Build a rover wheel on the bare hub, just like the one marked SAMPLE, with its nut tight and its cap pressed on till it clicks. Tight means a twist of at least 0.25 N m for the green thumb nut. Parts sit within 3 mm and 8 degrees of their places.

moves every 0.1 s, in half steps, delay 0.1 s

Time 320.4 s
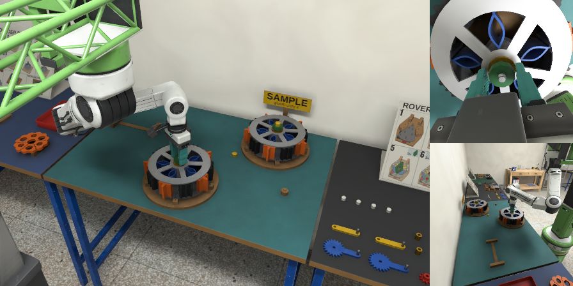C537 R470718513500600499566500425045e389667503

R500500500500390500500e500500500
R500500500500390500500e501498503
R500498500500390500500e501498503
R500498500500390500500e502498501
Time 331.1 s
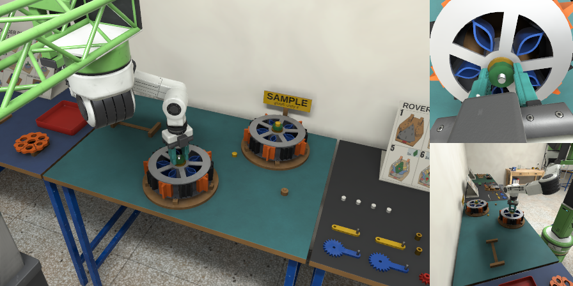C537 R470719513500600500408500462038e394630525

R500500500500602500500e507490504
R500500500500590500500e504500501
R500500500500578500500e499508497
R500500500500568500500
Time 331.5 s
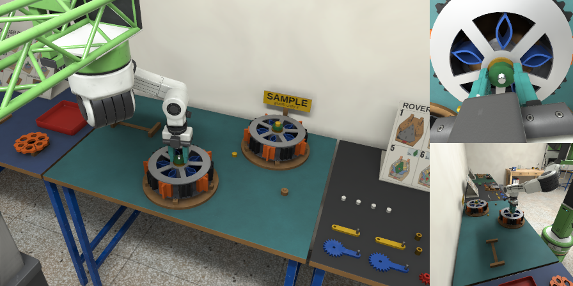C537 R470719513500600500404500528038e395629525

R500500500500558500500e505492503
R500500500500548500500e499506497
R500500500500536500500e496520492
R500500500500522500500
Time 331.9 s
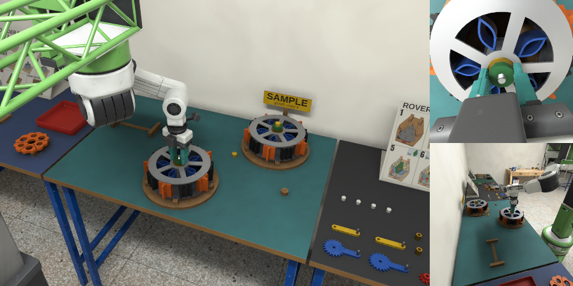C537 R470719513500600500419500558038e394630525

hold
hold
R500500500500500500500
R500500500500498500510
R500500500500498500509
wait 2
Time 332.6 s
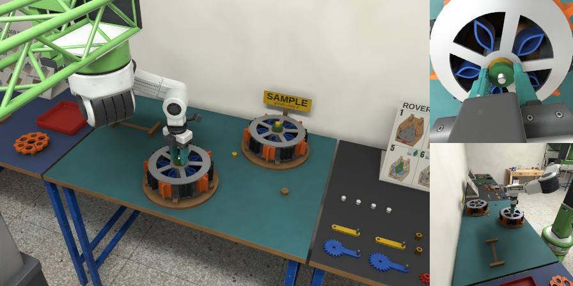C537 R470719513500600500420500561038e394630525

hold
R500500500500498500500
hold
hold
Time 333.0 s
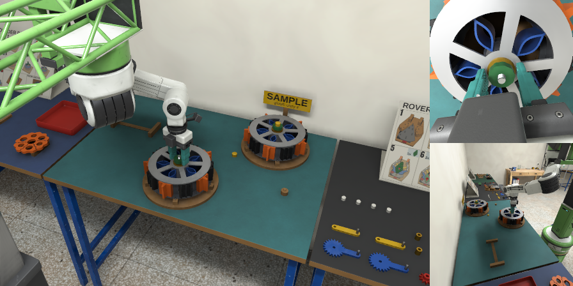C537 R470719513500600500420500560047e394630525

R501484498
R501470498
R500460500e487494494
R503460502500496500500e488512489
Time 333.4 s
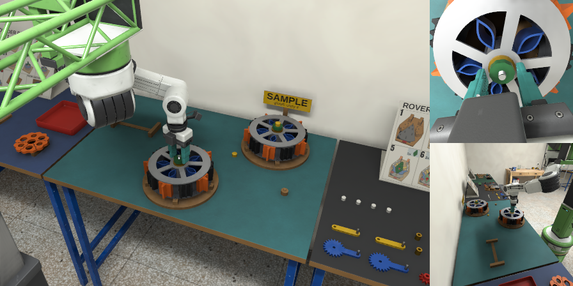C537 R471715513500600500420500560047e393628524

R518472512500482500500e501518498
R533490527500464500488
R555500544500442500500
R572500555500424500500
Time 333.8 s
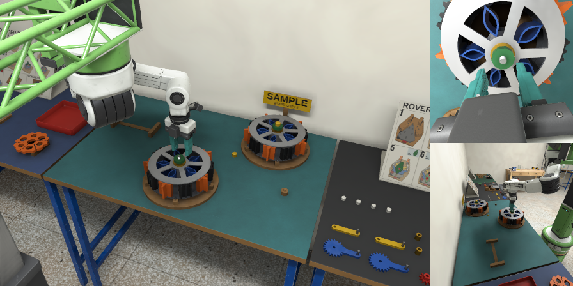C537 R475710517500600500410500544047e397633526

R583500562500414500500
R586500566502408501500
R587506567502406501500
R589514569503406499500e589524518
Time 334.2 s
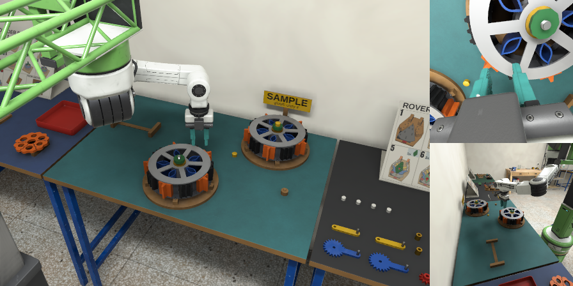C537 R493710530500600499402499481035e414641530

R589534569503408499500
R587552567501408498500
R581566563501414498500
R571566556503424499500
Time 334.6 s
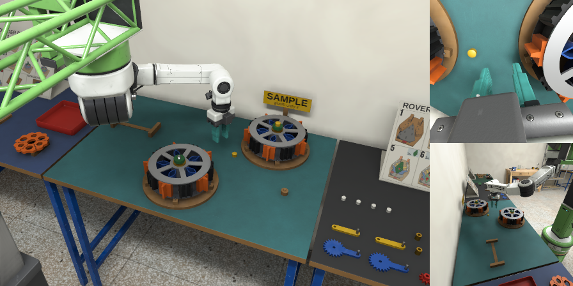C537 R511719544500600499435499424035e433649531

R553552540503446499500e568522492
R531534525503466499500
R513514513503484499500
R504504505
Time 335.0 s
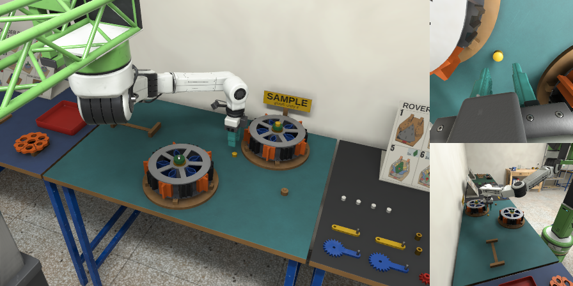C537 R521728552500600499466499406035e444652529

hold
hold
R501512498
R501528498
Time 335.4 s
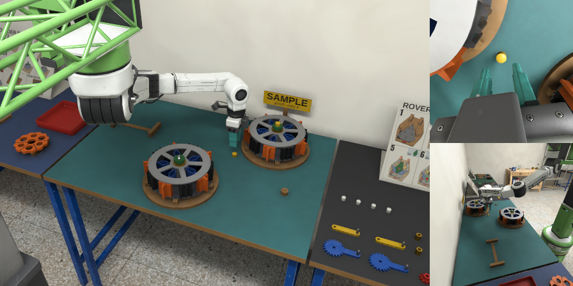C537 R521729552500600500467500406035e444653529

R501552498
R499564502
R500558500
R500538500500500500474
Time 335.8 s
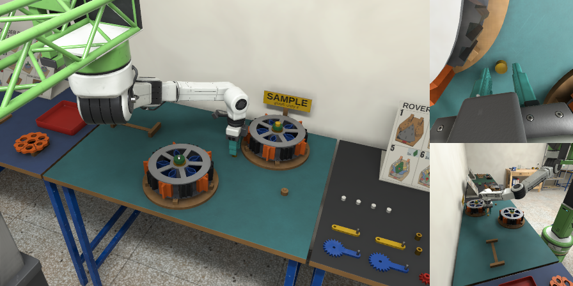C537 R521741552500600500467500406035e447658526

R501520498
R500508500
hold
hold
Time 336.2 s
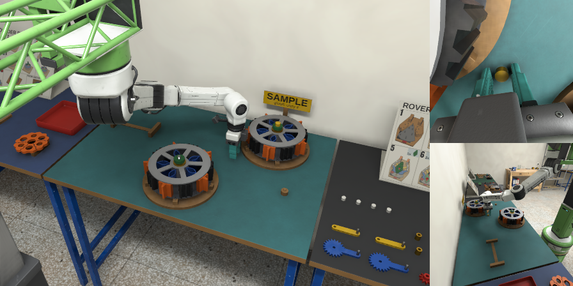C537 R522744552500600500467500406022e448660525

hold
hold
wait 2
R495482497
R488462489e472480513
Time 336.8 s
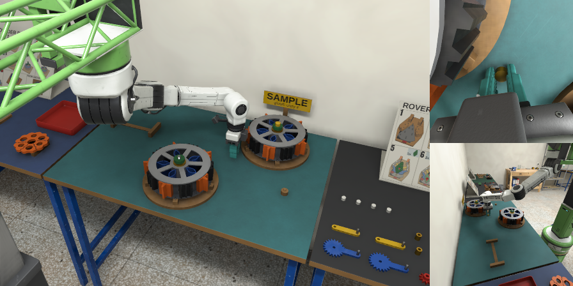C537 R522744552500600500467500406019e448660525

R468432476e445470518
R446410459500498500500e417466517
R422398441e392464510
R405398425499498502500e384464502
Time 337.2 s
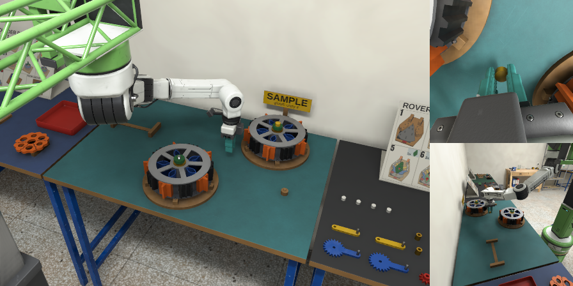C537 R513728546501600501467501405019e430653529

R395404419497498501500e383466492
R392416417496498502500e387470483
R392444417e390482470
R397472417499498502500e397492460
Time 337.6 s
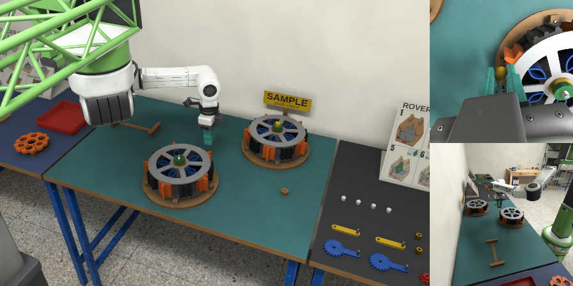C537 R491710529501600501469501405019e406647525

R407492427499496502500
R423504439
R448516459
R471520476
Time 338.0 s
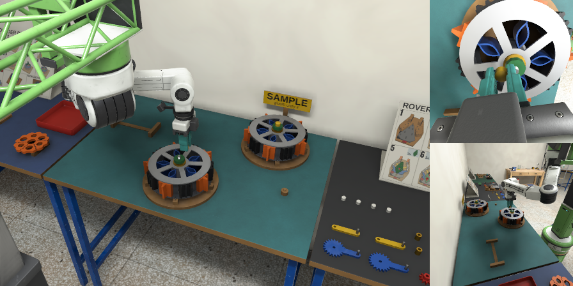C537 R474708516500600500470500404019e392647518

R489514491
R497506498
hold
hold
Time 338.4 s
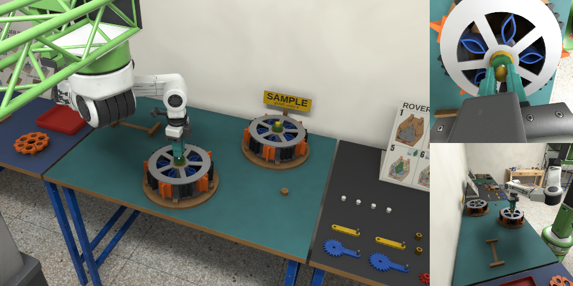C537 R471711513500600500470500404019e388648515

R500504500
R500510500
R498514499
R498512499
